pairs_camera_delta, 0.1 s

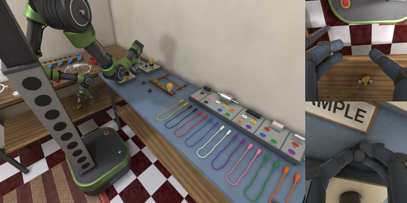R -159 -250 1203, 7 78 63, 90 22 -38, 9, tips 0 -11 144, 12 14 147, -12 15 146. L -557 21 1194, 0 76 65, -84 35 -41, 40, tips 0 29 145, 12 -28 147, -12 -28 146. Base. Camera 1413, 0 -76 -65

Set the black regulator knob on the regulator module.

R: position x=+0 y=-5 z=-3 grip=-9 thumb thumb_x=+0 thumb_y=+25 thumb_z=-13 index index_x=+0 index_y=-24 index_z=-11 middle middle_x=+0 middle_y=-22 middle_z=-10 | L: position x=+0 y=+0 z=+0 grip=+1 thumb thumb_x=+0 thumb_y=+0 thumb_z=+0 index index_x=+0 index_y=+0 index_z=+0 middle middle_x=+0 middle_y=+0 middle_z=+0 | base forward=+0 left=+0 turn_left=+0.0
